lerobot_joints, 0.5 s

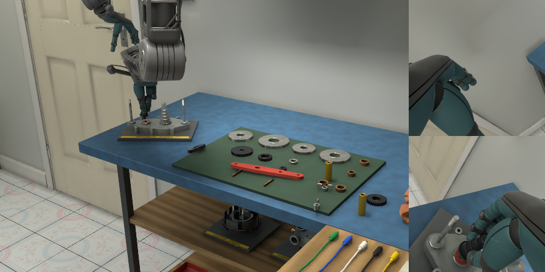R joints -10 11 -70 97 -24 -50 33, 161 131 885, -1 0 -100, 69 72 -1, 11, tips 14 34 123, 25 60 125, 7 61 125, -10 43 56. L joints -9 104 -56 120 -26 -29 130, 299 491 1012, 1 1 -100, -99 -17 -1, 96, tips 15 12 123, 21 -106 124, 4 -106 125, -13 -107 122. Torso joints 602. Base. Camera -648 -1366 1473, 53 76 -38, 81 -59 -5
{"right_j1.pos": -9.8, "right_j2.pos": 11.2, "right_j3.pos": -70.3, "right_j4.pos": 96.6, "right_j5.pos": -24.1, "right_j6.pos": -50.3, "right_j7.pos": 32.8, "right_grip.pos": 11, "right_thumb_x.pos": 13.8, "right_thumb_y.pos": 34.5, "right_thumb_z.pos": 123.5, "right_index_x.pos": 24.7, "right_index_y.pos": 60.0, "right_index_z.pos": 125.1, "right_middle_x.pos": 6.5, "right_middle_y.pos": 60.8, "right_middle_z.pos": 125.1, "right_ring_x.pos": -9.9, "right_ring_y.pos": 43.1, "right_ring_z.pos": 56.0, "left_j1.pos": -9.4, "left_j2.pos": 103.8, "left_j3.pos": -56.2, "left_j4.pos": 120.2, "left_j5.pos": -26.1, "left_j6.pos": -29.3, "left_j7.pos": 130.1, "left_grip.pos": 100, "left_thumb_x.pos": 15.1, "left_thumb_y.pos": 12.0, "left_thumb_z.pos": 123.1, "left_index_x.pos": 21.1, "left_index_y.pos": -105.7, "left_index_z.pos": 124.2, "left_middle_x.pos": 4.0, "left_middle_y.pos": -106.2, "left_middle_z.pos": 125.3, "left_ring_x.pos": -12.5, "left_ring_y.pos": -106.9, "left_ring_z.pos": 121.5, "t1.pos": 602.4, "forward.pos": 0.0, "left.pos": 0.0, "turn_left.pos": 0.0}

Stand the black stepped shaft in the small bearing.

{"right_j1.pos": -10.7, "right_j2.pos": 11.2, "right_j3.pos": -70.4, "right_j4.pos": 95.4, "right_j5.pos": -28.1, "right_j6.pos": -48.2, "right_j7.pos": 34.6, "right_grip.pos": 0, "right_thumb_x.pos": 17.8, "right_thumb_y.pos": 57.7, "right_thumb_z.pos": 114.3, "right_index_x.pos": 21.5, "right_index_y.pos": 46.3, "right_index_z.pos": 120.0, "right_middle_x.pos": 5.4, "right_middle_y.pos": 47.2, "right_middle_z.pos": 118.1, "right_ring_x.pos": -9.9, "right_ring_y.pos": 43.2, "right_ring_z.pos": 56.0, "left_j1.pos": -9.4, "left_j2.pos": 103.8, "left_j3.pos": -56.3, "left_j4.pos": 120.3, "left_j5.pos": -26.2, "left_j6.pos": -29.2, "left_j7.pos": 130.2, "left_grip.pos": 100, "left_thumb_x.pos": 15.0, "left_thumb_y.pos": 12.0, "left_thumb_z.pos": 123.1, "left_index_x.pos": 21.1, "left_index_y.pos": -105.6, "left_index_z.pos": 124.2, "left_middle_x.pos": 4.0, "left_middle_y.pos": -106.2, "left_middle_z.pos": 125.3, "left_ring_x.pos": -12.6, "left_ring_y.pos": -106.9, "left_ring_z.pos": 121.5, "t1.pos": 602.4, "forward.pos": -0.1, "left.pos": 0.1, "turn_left.pos": 0.0}
